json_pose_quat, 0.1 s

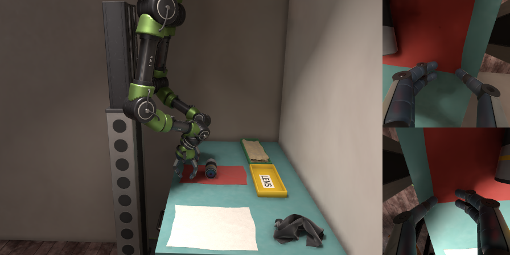R 171 -78 831, 2 0 -100, 100 -1 2, 33, tips 0 -26 146, 12 25 146, -12 24 147. L 179 109 827, 2 0 -100, -100 1 -2, 34, tips 0 26 145, 12 -25 146, -12 -25 146. Base. Camera 266 -1498 1491, -5 96 -28, 100 5 -1
{"right": {"position": [0.171, -0.078, 0.831], "rotation": [0.009, 0.710, 0.704, 0.007], "gripper": 0.033, "thumb": [0.000, -0.026, 0.146], "index": [0.012, 0.025, 0.146], "middle": [-0.012, 0.024, 0.147]}, "left": {"position": [0.179, 0.109, 0.827], "rotation": [0.007, -0.703, 0.711, -0.009], "gripper": 0.034, "thumb": [0.000, 0.026, 0.145], "index": [0.012, -0.025, 0.146], "middle": [-0.012, -0.025, 0.146]}, "base": [0.000, 0.000, 0.000]}

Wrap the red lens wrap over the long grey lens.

{"right": {"position": [0.172, -0.077, 0.828], "rotation": [0.004, 0.709, 0.705, 0.006], "gripper": 0.034, "middle": [-0.012, 0.025, 0.147]}, "left": {"position": [0.178, 0.109, 0.825], "rotation": [0.008, -0.703, 0.711, -0.007]}}
